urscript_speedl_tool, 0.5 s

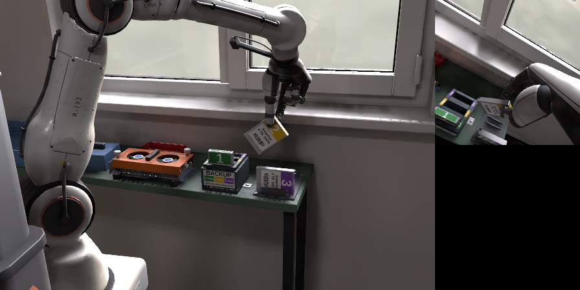R 131 351 1132, -14 99 5, 35 0 94, 9, tips 22 52 175, 34 83 178, 8 83 177, -14 60 80, -31 59 73. Base. Camera 546, -1 35 94, 100 4 0

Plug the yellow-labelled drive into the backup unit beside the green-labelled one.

speedl(in_tool([0.122, -0.044, 0.005, 0.00, -0.69, 0.00]), a=5)
rq_move(255)
set_thumb([0.000, 0.000, 0.000])
set_index([0.000, 0.000, 0.000])
set_middle([0.000, 0.000, 0.000])
set_ring([0.000, 0.000, 0.000])
set_little([0.000, 0.000, 0.000])
set_base([0.000, 0.000, 0.000])
